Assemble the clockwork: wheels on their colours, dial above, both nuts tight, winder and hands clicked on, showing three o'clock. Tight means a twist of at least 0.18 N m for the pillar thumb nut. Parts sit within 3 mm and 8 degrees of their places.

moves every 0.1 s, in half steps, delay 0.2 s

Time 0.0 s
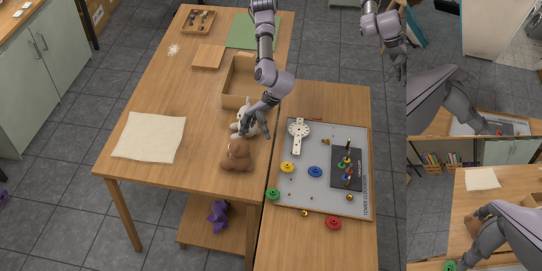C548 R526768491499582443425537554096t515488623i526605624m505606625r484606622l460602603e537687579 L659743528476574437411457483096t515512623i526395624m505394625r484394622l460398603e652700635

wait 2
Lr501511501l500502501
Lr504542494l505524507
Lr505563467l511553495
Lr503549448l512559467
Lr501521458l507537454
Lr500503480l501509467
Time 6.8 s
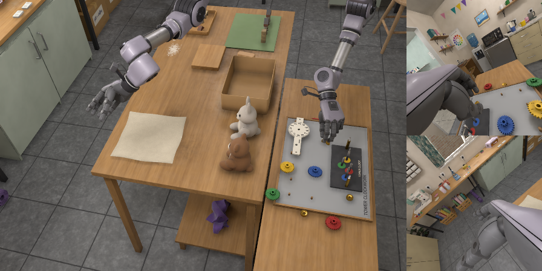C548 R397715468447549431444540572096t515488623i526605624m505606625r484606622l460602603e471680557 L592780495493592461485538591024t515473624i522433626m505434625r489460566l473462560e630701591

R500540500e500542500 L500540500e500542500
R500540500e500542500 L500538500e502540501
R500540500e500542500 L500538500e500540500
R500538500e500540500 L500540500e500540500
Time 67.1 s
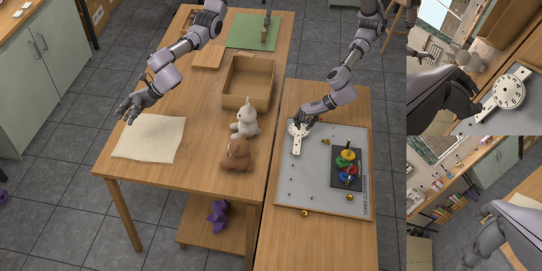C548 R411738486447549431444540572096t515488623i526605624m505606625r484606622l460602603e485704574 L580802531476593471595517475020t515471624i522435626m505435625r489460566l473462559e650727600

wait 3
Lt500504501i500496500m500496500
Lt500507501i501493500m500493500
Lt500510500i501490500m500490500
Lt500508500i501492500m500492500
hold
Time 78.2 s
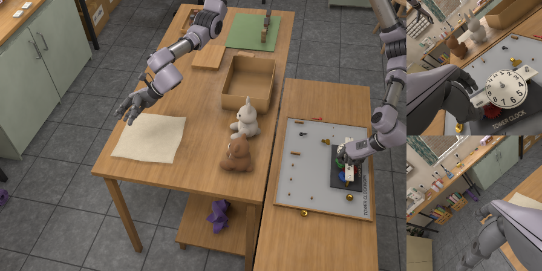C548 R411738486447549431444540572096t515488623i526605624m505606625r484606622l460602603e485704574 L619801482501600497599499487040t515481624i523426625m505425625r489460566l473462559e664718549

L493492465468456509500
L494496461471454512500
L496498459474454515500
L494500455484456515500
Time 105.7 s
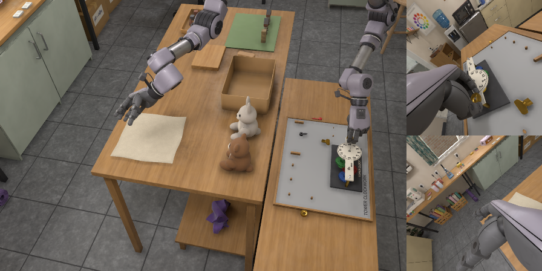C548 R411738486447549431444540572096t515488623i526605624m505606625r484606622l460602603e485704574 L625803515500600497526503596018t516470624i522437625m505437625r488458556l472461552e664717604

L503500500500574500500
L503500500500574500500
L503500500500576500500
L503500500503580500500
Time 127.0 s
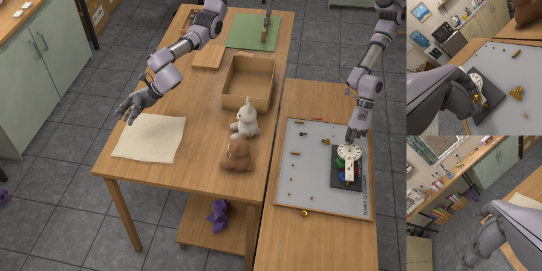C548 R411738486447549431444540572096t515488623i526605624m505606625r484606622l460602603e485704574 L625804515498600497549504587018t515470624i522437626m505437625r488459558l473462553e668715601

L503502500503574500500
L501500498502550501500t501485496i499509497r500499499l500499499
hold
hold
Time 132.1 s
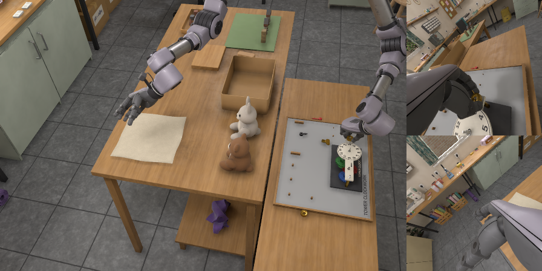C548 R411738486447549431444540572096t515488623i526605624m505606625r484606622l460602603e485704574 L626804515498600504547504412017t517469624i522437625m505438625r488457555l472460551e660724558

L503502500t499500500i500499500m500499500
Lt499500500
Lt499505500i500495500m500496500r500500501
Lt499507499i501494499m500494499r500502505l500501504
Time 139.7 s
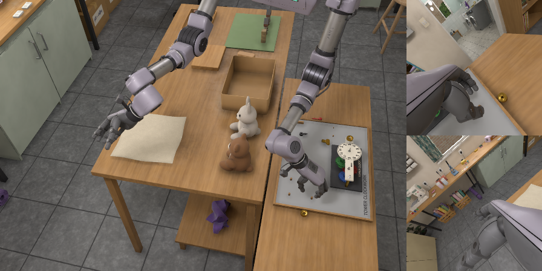C548 R394737454446549431444540572096t515488623i526605624m505606625r484606622l460602603e468704541 L572804446500600500408500538036t515479624i523428626m505427625r489460566l473462559e581736526

hold
hold
hold
hold
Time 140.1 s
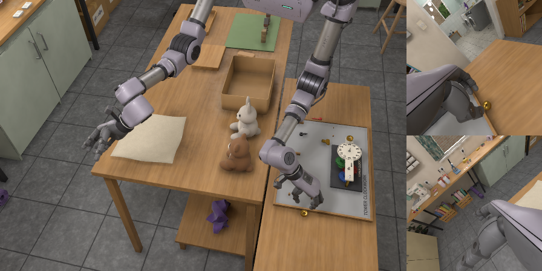C548 R391737448446549431444540573096t515488623i526605624m505606625r484606622l460602603e465704536 L569804439500600500408500538036t515479624i523428626m505427625r489460566l473462559e578735521

hold
hold
hold
hold
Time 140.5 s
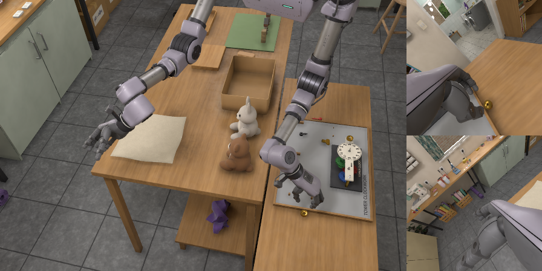C548 R391738449446549431444540573096t515488623i526605624m505606625r484606622l460602603e466704537 L569804440500600500408500538036t515479624i523428626m505427625r489460566l473462559e579736522

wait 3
L503518500t500499500i500502500m500501500
L504538498500502500500t500496500m500502500
L504548498500504500500t501485497i499508498m500507498r500500498l500500499
L504550498500504500500t500499500i500501500m500501500r500501500l500500501
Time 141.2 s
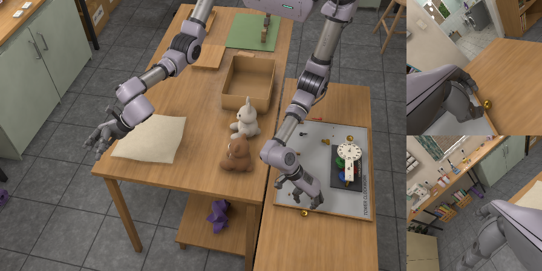C548 R391738449446549431444540573096t515488623i526605624m505606625r484606622l460602603e466704537 L570809440500600500408500539034t515477624i523429626m505428625r489460566l473462559e579735520

L503544500m500500501r500500501l500500501
L500536500499502502500m500498501r500500501
L500530500
L500524500
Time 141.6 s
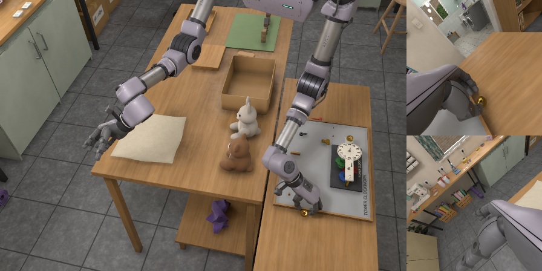C548 R391738449446549431444540573096t515488623i526605624m505606625r484606622l460602603e466704537 L570817440500600500409500541029t515475624i522431625m505430625r489460566l473462560e578735518

L500516500500500500500
L500510500
hold
hold
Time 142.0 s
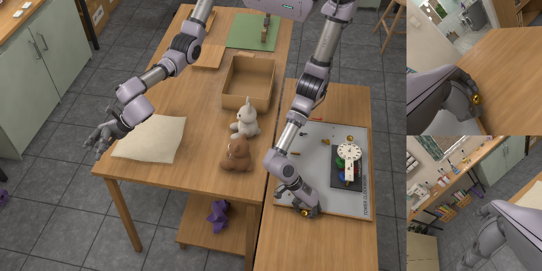C548 R391738449446549431444540573096t515488623i526605624m505606625r484606622l460602603e466704537 L570822440500600500409500541031t515476624i523430625m505430625r489460566l473462560e577734515

L500500500
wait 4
Lt500497500i500504500m500504500
L500502500t500493500i499507500m500507500
Lt500490500i499506500m500505500
Lt500496500i499506500m500505500
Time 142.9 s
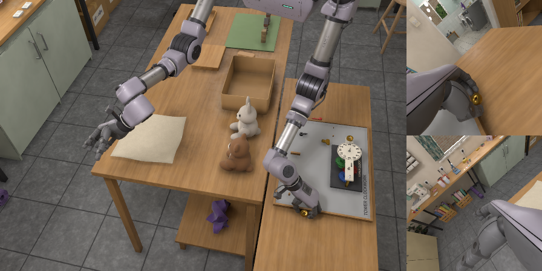C548 R391738449446549431444540573096t515488623i526605624m505606625r484606622l460602603e466704537 L570822440500600500409500541027t515475624i522432626m505432625r489460566l473462560e576733515

Lt500500499i500502499m500501499
L500500500t501493498i500506498m500505498r500500499l500500499
Lt502483495i499508497m500507497r500500497l500500497
Lt503479493i499509497m500509496
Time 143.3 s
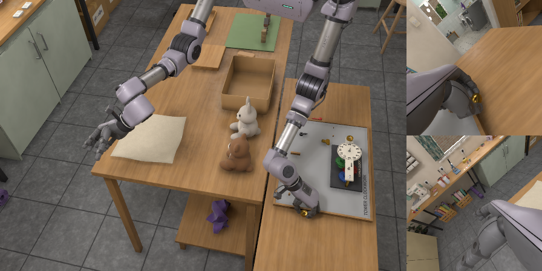C548 R391738449446549431444540573096t515488623i526605624m505606625r484606622l460602603e466704537 L570822440500600500409500541021t514473624i522436626m505436625r489460566l473462560e576733515

Li499510497m500508497r500500497l500500497
Lt502481494m500509497r500500497l500500498
Li499511497r500500497l500500498
Lr500500497l500500498
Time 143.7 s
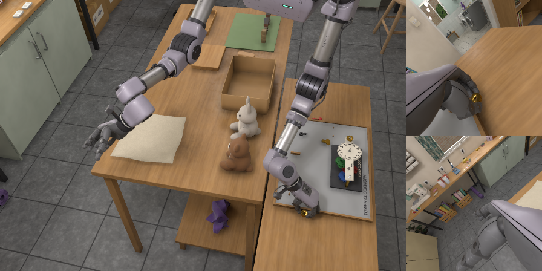C548 R391738449446549431444540573096t515488623i526605624m505606625r484606622l460602603e466704537 L570822440500600500409500541018t515470624i522436625m505437625r489460563l473462557e576733515

hold
L500502500m500509496r500499497l500499498
hold
L500500500
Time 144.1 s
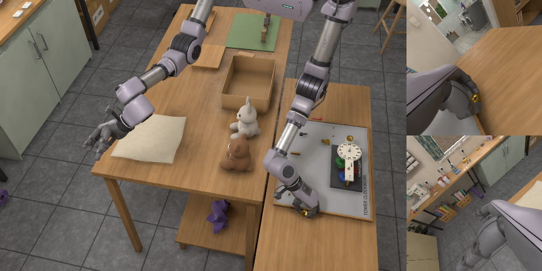C548 R391738449446549431444540573096t515488623i526605624m505606625r484606622l460602603e466704537 L570822440500600500409500541018t514470624i522437625m505437625r489460559l473462554e576733514

L500490500t503481494r500499499l500499498
L500470500
L503450503
L512436508500498500500r500499499l500499499
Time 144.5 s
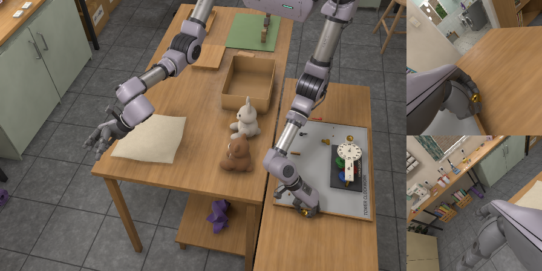C548 R391738449446549431444540573096t515488623i526605624m505606625r484606622l460602603e466704537 L570821440500600500409500541018t514470624i522437625m505437625r488459557l472461552e577734515

L528430516500494500500
L547428528500492500500
L564434539501490498500
L574446546501490498500
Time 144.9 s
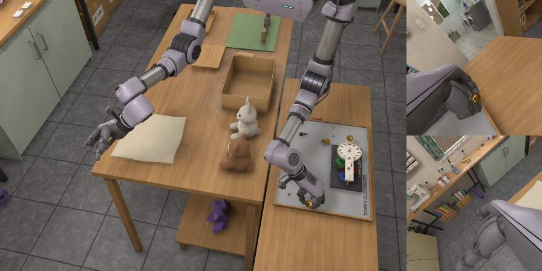C548 R391738449446549431444540573096t515488623i526605624m505606625r484606622l460602603e466704537 L576805443499600500407500538018t515470624i522437625m505437625r488457556l472460551e584737526

L580458548500488500500
L586466551500488500500
L587474552501488498500
L583484551501490498500
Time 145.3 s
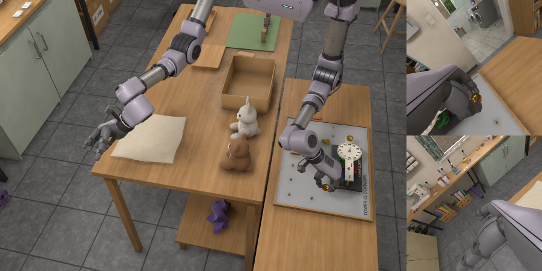C548 R391738449446549431444540573096t515488623i526605624m505606625r484606622l460602603e466704537 L593795454499600499405500530018t515470624i522437625m505437625r488457556l472460551e600738537

L580492548501490498500
L571502543501492498500
L553512533500494500500
L534522522500496500500
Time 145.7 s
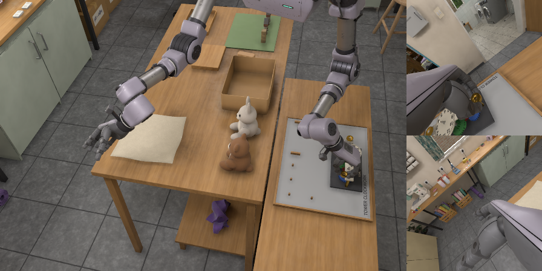C548 R391738449446549431444540573096t515488623i526605624m505606625r484606622l460602603e466704537 L610793464500600500403500523018t515470624i522437625m505437625r488457556l472460551e616735545

L518526510
L507522504
L502512501
hold
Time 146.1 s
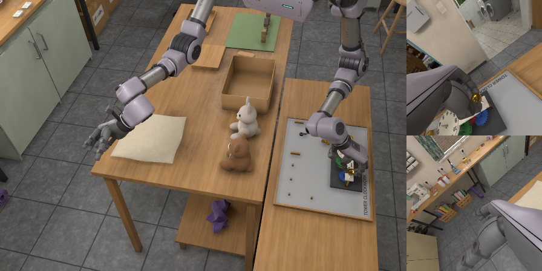C548 R391738449446549431444540573096t515488623i526605624m505606625r484606622l460602603e466704537 L614798467500600500402500522018t515470624i522437625m505437625r488457556l472460551e620734547

hold
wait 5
L500502500
L500506500
L498510499
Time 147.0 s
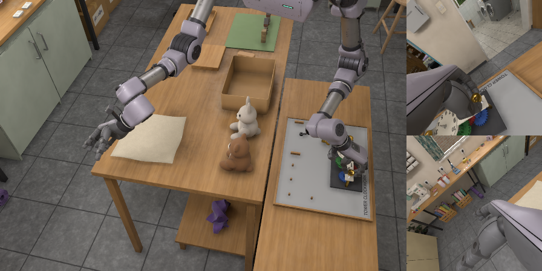C548 R391738449446549431444540573096t515488623i526605624m505606625r484606622l460602603e466704537 L614798468500600500402500522018t515470624i522437625m505437625r488457556l472460551e620734547

L498512499
L500512500
L502512501
L500510500
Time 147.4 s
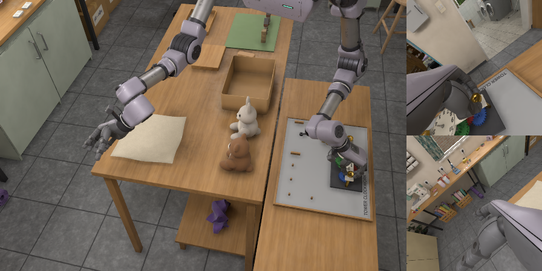C548 R391738449446549431444540573096t515488623i526605624m505606625r484606622l460602603e466704537 L614801467500600500402500522018t515470624i522437625m505437625r488457556l472460551e619734547

L498510499
L500508500
hold
L500500500
